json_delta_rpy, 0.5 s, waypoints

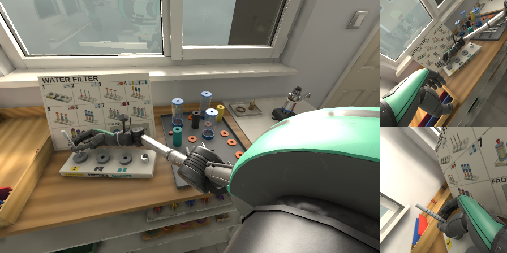R 652 -69 94, -1 100 -5, 100 1 -3, 10, tips 15 33 124, 24 58 125, 6 59 126, -10 43 56, -22 41 51. L 496 154 261, -1 0 -100, -58 81 0, 50, tips 15 -14 124, 21 -79 125, 4 -79 125, -12 -80 122, -27 -82 109. Base. Head -45 37. Camera 93 -62 542, 52 -57 -64, -71 -70 5

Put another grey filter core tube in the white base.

{"right": {"position": {"x": -3.0, "y": -33.4, "z": 18.8}, "rotation": {"roll": -3.0, "pitch": -2.4, "yaw": 1.6}, "grip": 0.22, "thumb": {"thumb_x": 0.0, "thumb_y": -5.1, "thumb_z": 0.0}, "index": {"index_x": -0.1, "index_y": 5.6, "index_z": 0.0}, "middle": {"middle_x": 0.0, "middle_y": 6.3, "middle_z": 0.0}, "ring": {"ring_x": 0.1, "ring_y": -1.6, "ring_z": 5.2}, "little": {"little_x": -0.1, "little_y": -2.2, "little_z": 5.1}}, "left": {"position": {"x": 0.0, "y": 0.0, "z": 0.2}, "thumb": {"thumb_x": 0.1, "thumb_y": 0.2, "thumb_z": 0.0}, "index": {"index_x": 0.0, "index_y": 0.1, "index_z": 0.0}, "middle": {"middle_x": 0.0, "middle_y": -0.6, "middle_z": -0.3}, "little": {"little_x": -0.3, "little_y": -0.6, "little_z": -0.2}}, "base": {"forward": -0.1, "left": -0.1, "turn_left": 0.0}}
